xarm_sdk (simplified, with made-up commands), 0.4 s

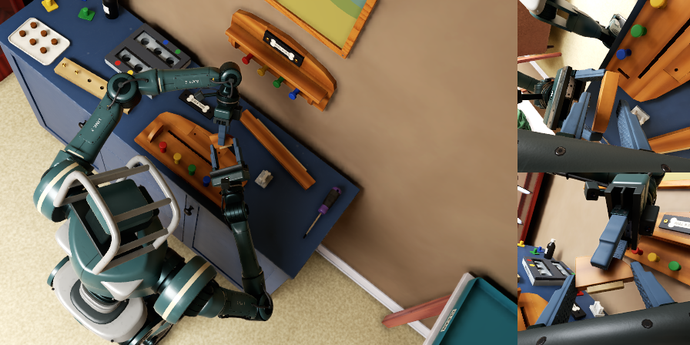R 467 -7 230, 62 76 18, 56 -60 57, 69. L 479 8 242, -45 -34 -83, 80 25 -54, 35. Base. Camera -149 -333 1671, 39 12 -91, 61 -78 16
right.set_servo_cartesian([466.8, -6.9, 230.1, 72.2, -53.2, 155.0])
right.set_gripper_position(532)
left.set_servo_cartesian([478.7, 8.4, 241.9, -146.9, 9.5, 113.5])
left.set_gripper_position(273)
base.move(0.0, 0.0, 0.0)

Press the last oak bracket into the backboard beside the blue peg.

right.set_servo_cartesian([466.7, -6.9, 230.4, 72.1, -53.2, 155.1])
right.set_gripper_position(457)
left.set_servo_cartesian([478.7, 8.3, 242.2, -146.9, 9.6, 113.5])
left.set_gripper_position(2)
base.move(0.0, 0.1, 0.0)
